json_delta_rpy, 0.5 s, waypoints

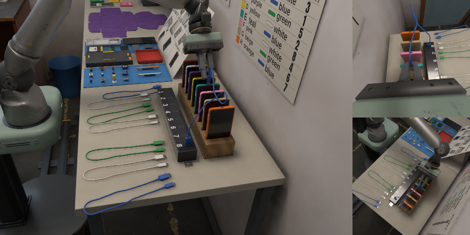R 627 -224 184, 3 -65 -76, -100 -3 -2, 11. Base. Camera 338 -1004 621, 20 79 -59, 97 -22 4

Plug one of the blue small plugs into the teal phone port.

{"arm": {"position": {"x": 0.3, "y": 0.1, "z": -11.4}, "rotation": {"roll": 0.1, "pitch": 0.1, "yaw": 0.0}, "grip": 0.00}, "base": {"forward": 0.0, "left": 0.2, "turn_left": 0.0}}
